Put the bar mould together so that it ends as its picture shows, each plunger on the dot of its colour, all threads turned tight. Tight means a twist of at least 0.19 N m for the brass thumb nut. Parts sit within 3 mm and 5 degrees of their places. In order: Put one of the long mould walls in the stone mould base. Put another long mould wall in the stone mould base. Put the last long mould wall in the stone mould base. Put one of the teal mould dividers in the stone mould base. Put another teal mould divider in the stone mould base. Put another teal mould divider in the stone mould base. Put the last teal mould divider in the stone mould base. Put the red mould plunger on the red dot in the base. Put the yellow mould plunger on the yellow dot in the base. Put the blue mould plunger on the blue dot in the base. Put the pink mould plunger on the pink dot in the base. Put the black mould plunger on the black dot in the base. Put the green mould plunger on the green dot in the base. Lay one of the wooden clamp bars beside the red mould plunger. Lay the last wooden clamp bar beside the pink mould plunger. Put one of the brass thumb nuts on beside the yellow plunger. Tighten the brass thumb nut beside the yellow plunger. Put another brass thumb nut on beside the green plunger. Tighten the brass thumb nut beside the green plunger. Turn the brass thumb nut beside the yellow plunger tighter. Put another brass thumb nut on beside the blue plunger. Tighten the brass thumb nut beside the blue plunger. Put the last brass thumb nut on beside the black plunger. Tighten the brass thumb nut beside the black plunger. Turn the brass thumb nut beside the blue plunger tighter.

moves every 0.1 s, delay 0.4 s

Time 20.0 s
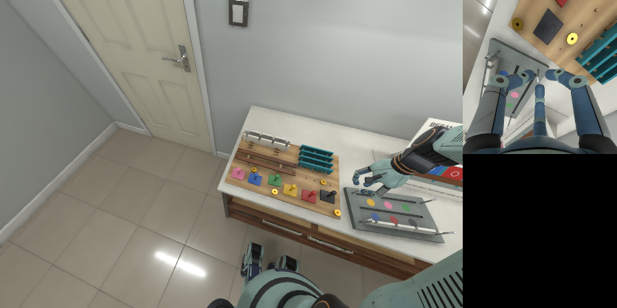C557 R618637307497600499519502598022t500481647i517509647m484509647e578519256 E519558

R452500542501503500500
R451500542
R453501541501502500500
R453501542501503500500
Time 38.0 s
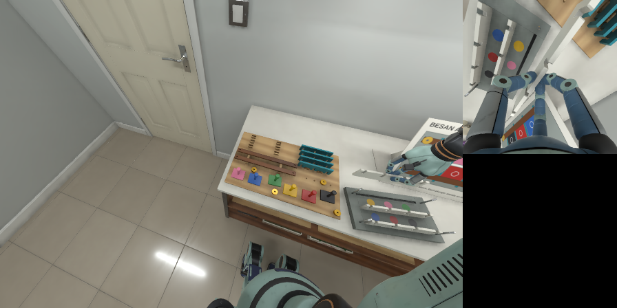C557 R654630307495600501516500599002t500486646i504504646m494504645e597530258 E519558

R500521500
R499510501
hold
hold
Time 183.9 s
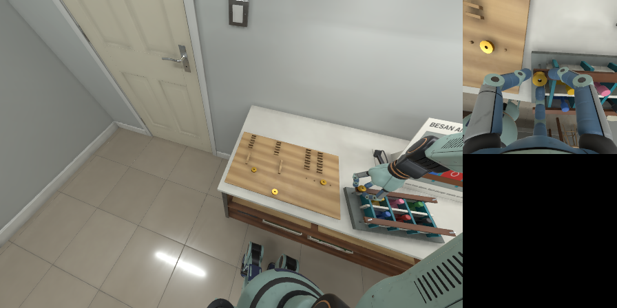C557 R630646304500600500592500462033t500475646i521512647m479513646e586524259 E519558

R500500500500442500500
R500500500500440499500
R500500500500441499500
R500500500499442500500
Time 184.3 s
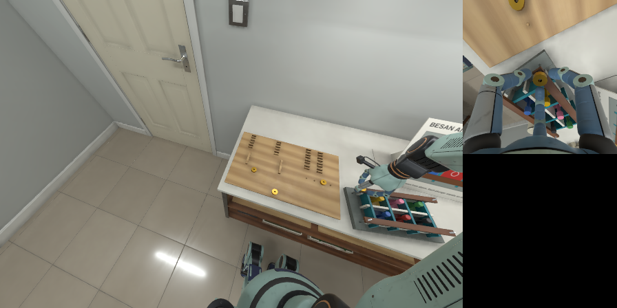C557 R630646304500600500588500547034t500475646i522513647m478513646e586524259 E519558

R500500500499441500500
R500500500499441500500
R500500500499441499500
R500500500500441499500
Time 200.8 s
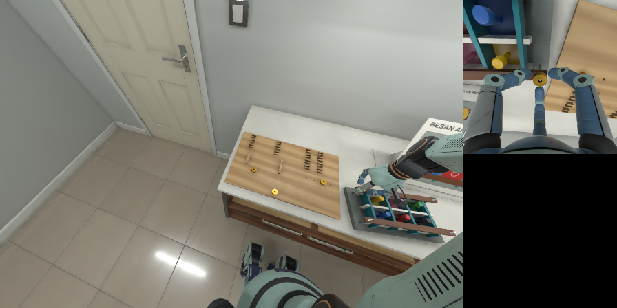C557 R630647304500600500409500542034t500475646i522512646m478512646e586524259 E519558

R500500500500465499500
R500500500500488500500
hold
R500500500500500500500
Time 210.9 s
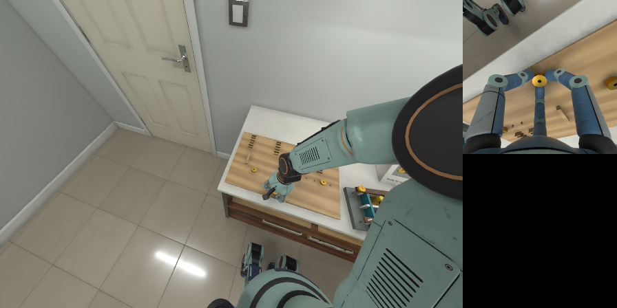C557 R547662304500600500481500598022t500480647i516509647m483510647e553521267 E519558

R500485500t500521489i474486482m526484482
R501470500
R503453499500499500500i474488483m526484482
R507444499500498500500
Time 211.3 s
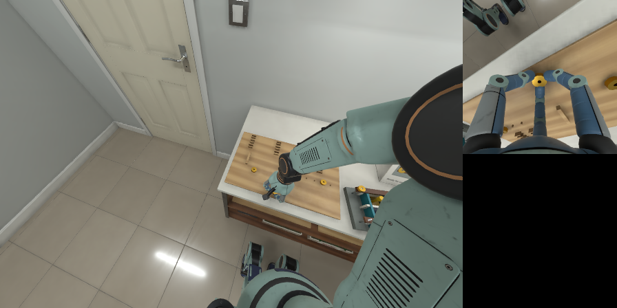C557 R547662304500600500481500598018t500483645i514507645m485509645e553521267 E519558

R526451498500492500500
R546465497499486500500
R558483496499483499500
R564495495499481499500
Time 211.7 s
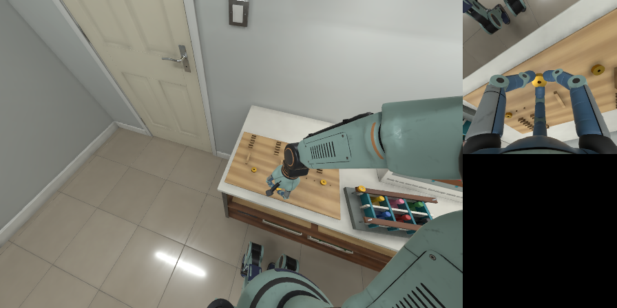C557 R549644304500600501480499598018t500483645i514507645m485509645e555512251 E519558

R568500494499480499500
R568500494499480499500
R567500494500480498500
R567501494500480498500
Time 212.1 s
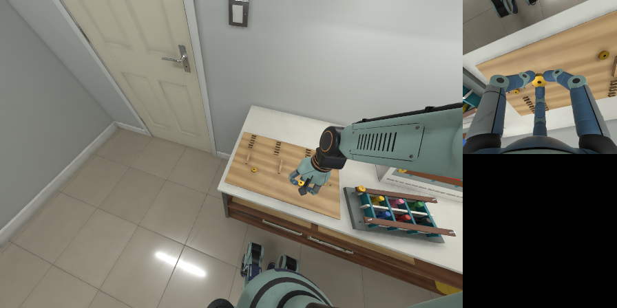C557 R571634302499600500457499590018t500483645i514507645m485509645e559509243 E519558

R569501494499479498500i474489483m526483481
R569501494499479499500
R567501494500479499500
R567501493500480498500
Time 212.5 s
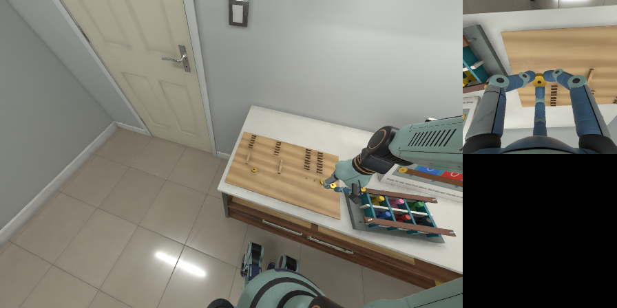C557 R600634300499600500432499574018t500483645i514507645m485509645e567512247 E519558

R567501493500480498500
R568501494499479499500
R568501494499479499500
R567501493500480499500
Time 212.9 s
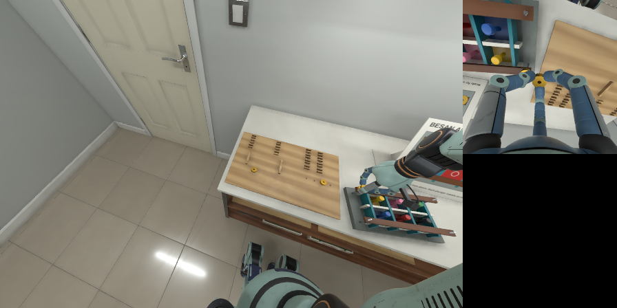C557 R628634299499600500413499550018t500483645i513507645m484509645e580517252 E519558

R566501493500480499500
R567501494500480498500
R567502494500480498500
R565503494500481499500
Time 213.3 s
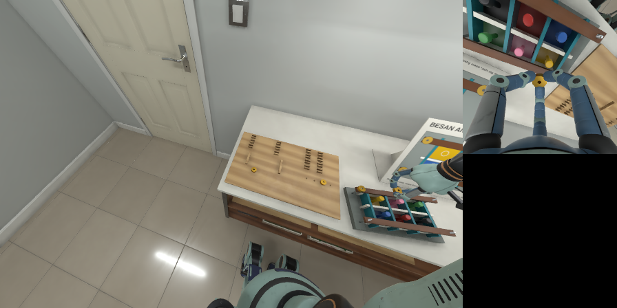C557 R657634296499600500402499521018t500483645i513507645m484509645e596527255 E519558

R556508495500483499500
R542514496500487499500
R524517497500493499500
R508517499
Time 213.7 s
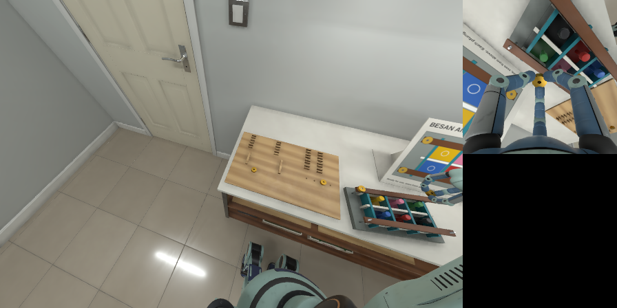C557 R685634294499600500400499491018t500483645i513507645m484509645e614543256 E519558

R501510500
R500503501
Ri474489483
hold
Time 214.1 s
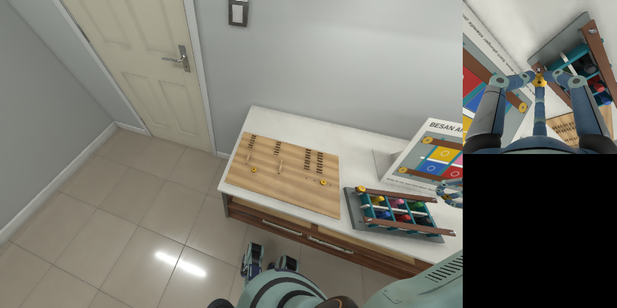C557 R697641293499600500402499479018t500483645i513507645m484509645e622555256 E519558

R500500500
hold
hold
R500504501501499500500
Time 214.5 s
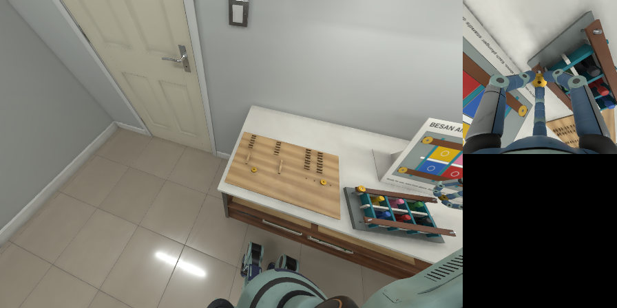C557 R697642294500600500402500479018t500483645i513508645m484509645e622556256 E519558

R499508501
R500508501501499500500
R500504501
R500503500
R500503500
R500503500
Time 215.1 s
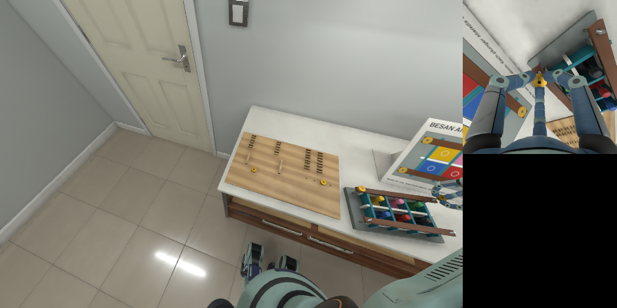C557 R697644294500600501402500478018t500483645i513508645m484509645e623556256 E519558

R500503500
hold
hold
hold
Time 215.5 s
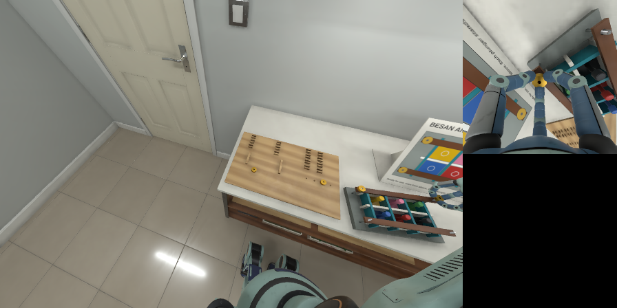C557 R697645294500600501402500478018t500483645i513508645m484509645e623557257 E519558

R499502501499500500500
R499504501499504500500i474490483m527484480
R500504501500523500500
R500502501500544500500
R499501501500554500500
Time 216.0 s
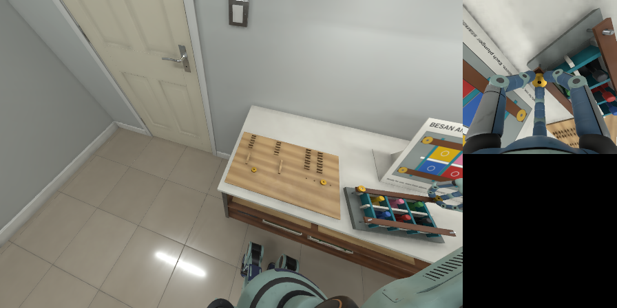C557 R697646294500600501402500478018t500483645i513508645m484509645e623557257 E519558

R500501501501555500500
R500501501501555500500
R500501501500556500500
R500501501500556500500
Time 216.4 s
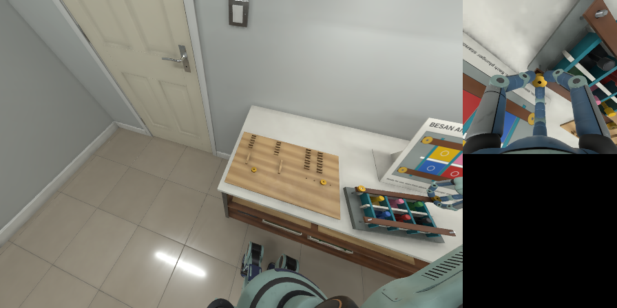C557 R697647294500600500402500522018t500483645i514508645m485509645e623557257 E519558

R501501501501557500500
R501501501501556500500
R501501500501556501500
R501501500501555501500
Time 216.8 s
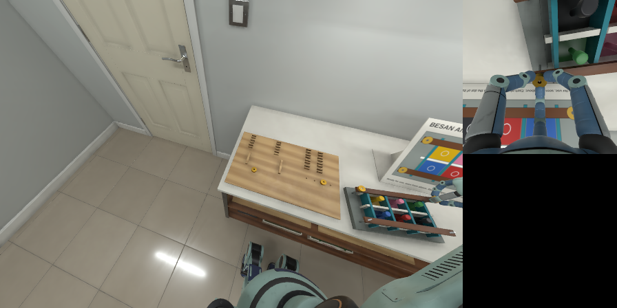C557 R697647294500600500450500586018t500483645i514508645m485509645e623557257 E519558

R501501500500555500500
R501501500500556500500
R501501499501556500500
R501501499501556500500
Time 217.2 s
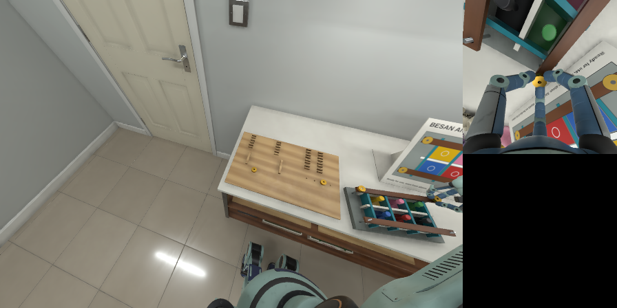C557 R697647294500600500530500595018t500483645i514508645m485509645e623557257 E519558

R501501499500555500500
R501501499500555500500
R500501499501556500500i472491483
R500501499501556500500
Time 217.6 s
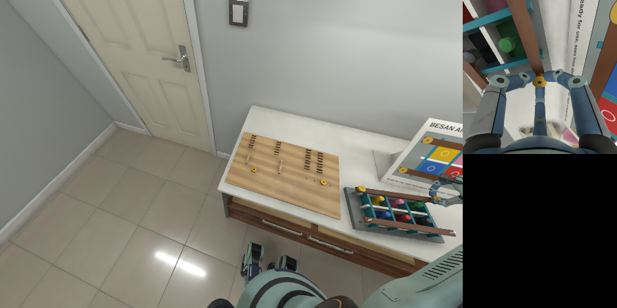C557 R697647294500600500591500541018t500483645i514508645m485509645e623557257 E519558

R500501498500556500500
R500501498500556500500
R500501499501557500500
R499501499501556500500
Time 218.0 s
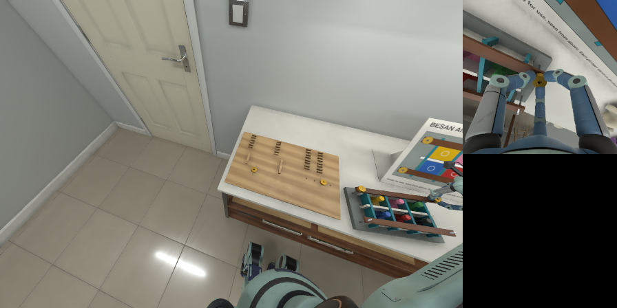C557 R697647295500600500592500461018t500483645i514508645m485509645e623558257 E519558

R499501499500555500500
R499501499500556501500
R499501499501555500500
R499501499501557500500
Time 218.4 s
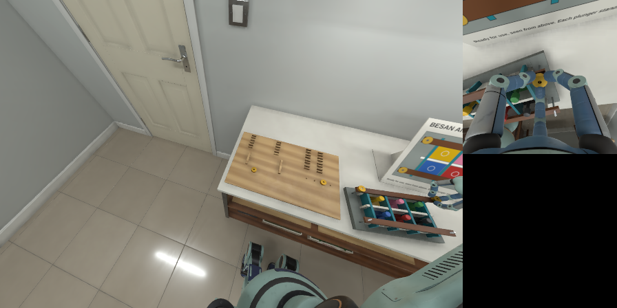C557 R697647295500600500533500406018t500483645i514508645m485509645e623558257 E519558

R499501500500552500500
R499501500500533501500
hold
R499501500500502500500
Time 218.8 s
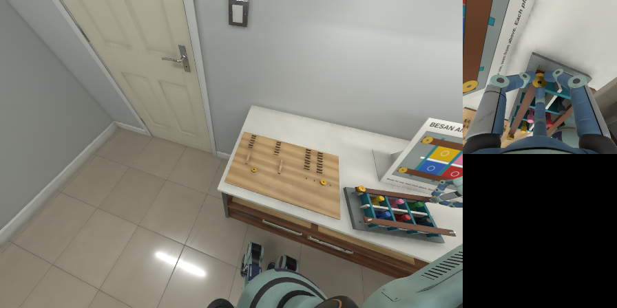C557 R697647294500600500453501412018t500483645i514508645m485509645e623557257 E519558

hold
hold
R499499500500498500500t500515492i479491488m520487487
R499498500500496500500t500505498i492497497m507495497
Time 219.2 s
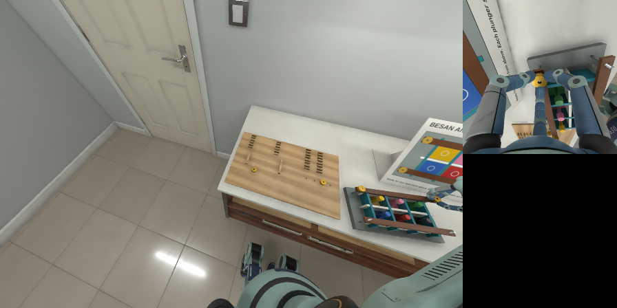C557 R697647294500600500422500437018t500483645i514508645m485509645e623558257 E519558

R499498500500496500500t500499500i501501500m499501500
R499498501500492500500t500497500i503502500m498502500
R499499501500473500500t500497499i503502499m497502499
R500500500499452500500
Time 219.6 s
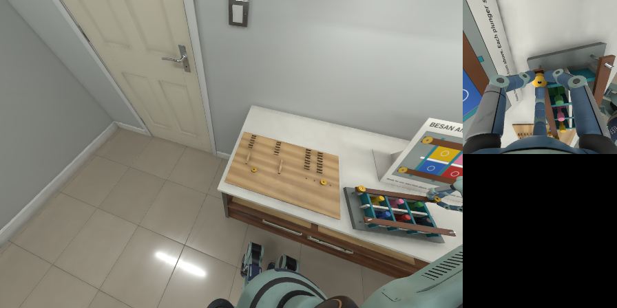C557 R697647294500600500423500437018t500483645i514508645m484509645e623557257 E519558

R500500500499442500500t500499500i501501500m499501500
R500500500500441500500t500499501i503502501m499501501
R500500500500440500500t500498501
R500500500500442500500m499500501
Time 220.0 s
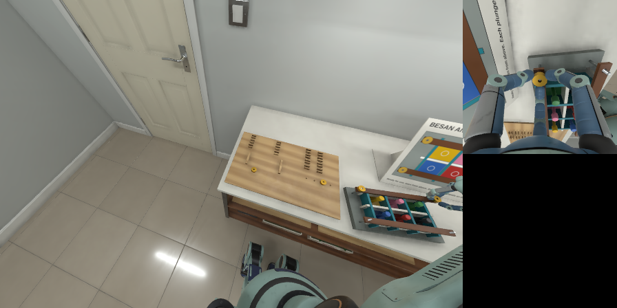C557 R697646294500600500444500417026t500479645i517510645m482511645e623557257 E519558

R500500500499441500500t500498501i502501501m499500501
R500500500499440500500
R500500500500440500500m499500500
R500500500500441500500t500499500i501500500
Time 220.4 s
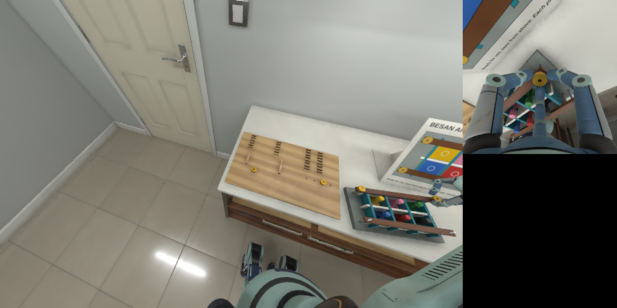C557 R697647294500600500529500404030t500477646i519512646m480512646e623557257 E519558

R500500500500441500500
R500500500499441500500
R500500499499441500500
R500500500499440500500
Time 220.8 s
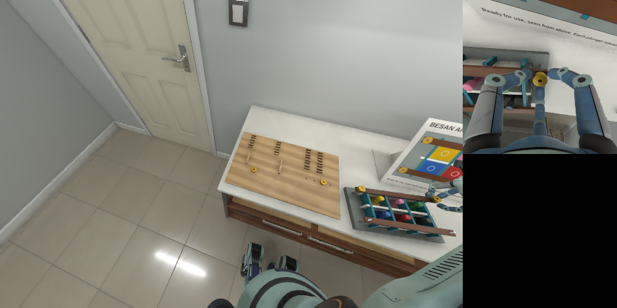C557 R697646294500600500593500462033t500476647i521512647m479512647e623557257 E519558

R500500500500440500500
R500500500500441500500
R500500500499441500500
R500500500499441500500
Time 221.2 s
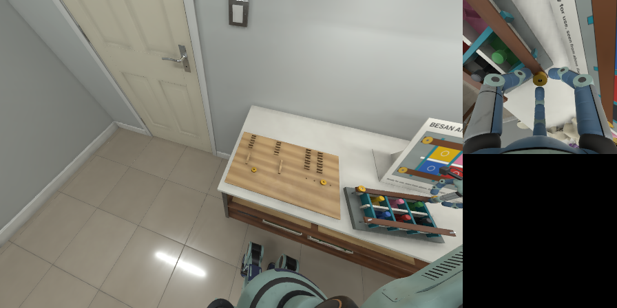C557 R697646294500600500588500548034t500475647i521512647m479512646e623557257 E519558

R500500500499441500500
R500500500500441500500
R500500500500440500500
R500500500499440500500
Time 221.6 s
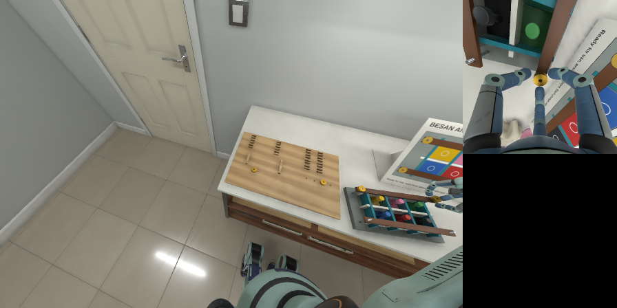C557 R697646294500600500518500598034t500475647i521512647m479512646e623557257 E519558

R500500500499440499500
R500500500500440500500
R500500500500440500500
R500500500500445500500
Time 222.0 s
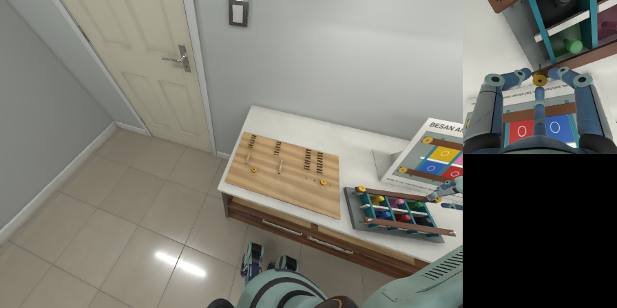C557 R697646294500600500435500576034t500475647i521512647m479512646e623558257 E519558

R500500501500465500500
R500500500
R500500500500498500500
hold
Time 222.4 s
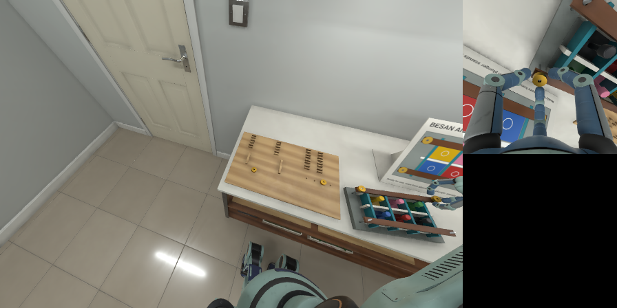C557 R697647294500600500400500498034t500475647i521512647m479512646e623557257 E519558

hold
Rt500505500i496498500m504498500
hold
Rt500505500i496498500m504498500
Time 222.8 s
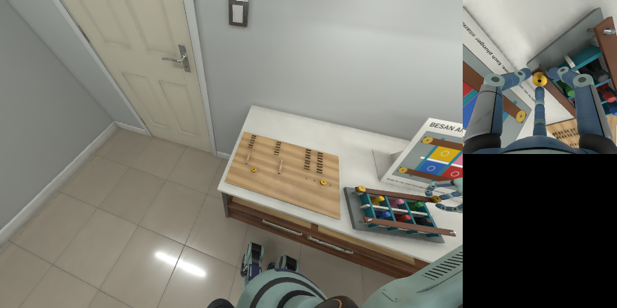C557 R697646294500600500403500478034t500475647i521512647m479512646e623558257 E519558

Rt500505500i496497500m504498500
Rt500505500i496497500m504498500
Rt500500499i495497500m500501500
Rt500505497i494497497m506496497
Rt500515493i483491490m517490490
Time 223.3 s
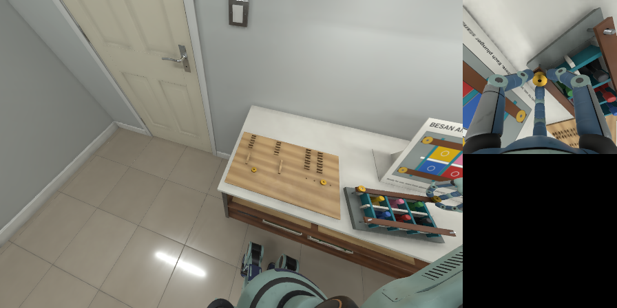C557 R697646294500600500402500478024t500480647i518510647m482510647e623558257 E519558

Rt500518492i480488487m522487487
Rt500517492
R500500500500504499500m520488488
R500500500500523500500
R500500500500544500500
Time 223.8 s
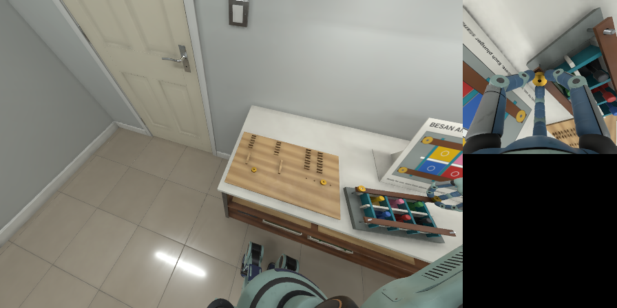C557 R697647294499600500402500478019t500483646i515509646m484509646e623558257 E519558

R500500500500554500500t500517491i479488486m520487487
R500500499500556500500t500519490i476486484m523486485
R500500499501555500500t500522488i474485481m525484482
R500500500501556500500t500523487i473484480m527484481
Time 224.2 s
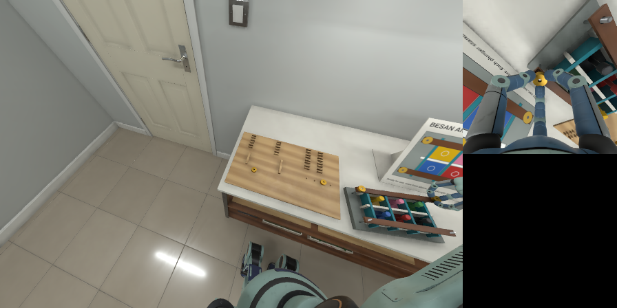C557 R697647294500600500401500511019t500483646i515508646m485509646e623557257 E519558

R500500500500555500500
R500500500500555500500
R500499500501556500500
R500499500501555500500
